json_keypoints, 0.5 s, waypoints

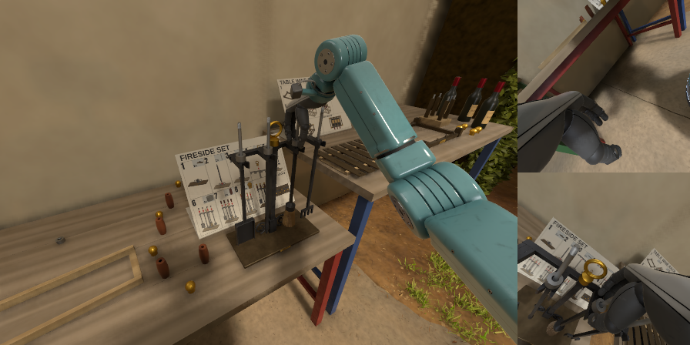R 726 -259 986, 1 -1 -100, 100 7 0, 35, tips 15 22 124, 21 72 125, 4 72 125. L 95 420 483, 0 0 -100, -100 0 0, 49, tips 15 -15 124, 21 -79 126, 4 -79 125. Base. Head -15 31. Camera 242 -24 1199, 83 -23 -51, -26 -96 0
{"right": {"points": [725.6, -257.9, 1106.3, 698.6, -260.6, 986.1, 754.0, -256.9, 986.4], "thumb": [15.1, 21.6, 124.4], "index": [21.1, 71.9, 125.1], "middle": [4.3, 72.2, 124.9]}, "left": {"points": [94.8, 420.0, 602.7, 60.1, 419.4, 482.7, 129.5, 419.6, 482.7], "thumb": [15.2, -14.7, 124.2], "index": [21.0, -79.1, 125.6], "middle": [4.2, -79.2, 125.4]}, "base": [0.0, 0.0, 0.000], "head": [-0.267, 0.537]}

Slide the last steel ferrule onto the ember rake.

{"right": {"points": [724.1, -257.1, 1200.2, 697.1, -259.8, 1080.1, 752.4, -256.1, 1080.4], "thumb": [15.2, 21.0, 124.4], "index": [21.1, 72.9, 125.1], "middle": [4.3, 73.3, 124.9]}, "left": {"thumb": [15.3, -14.2, 124.2], "index": [21.0, -79.2, 125.5], "middle": [4.2, -79.3, 125.3]}, "base": [0.1, 0.1, 0.000], "head": [-0.266, 0.538]}
